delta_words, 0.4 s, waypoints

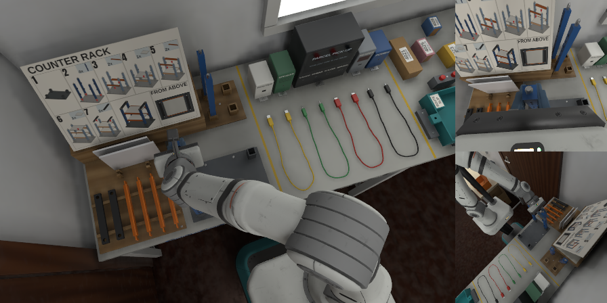R -146 832 299, -20 71 68, 96 0 28, 20. Camera 1894, -1 95 32, 100 1 0

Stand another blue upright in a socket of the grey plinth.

R down 10 ccw 1 close 20
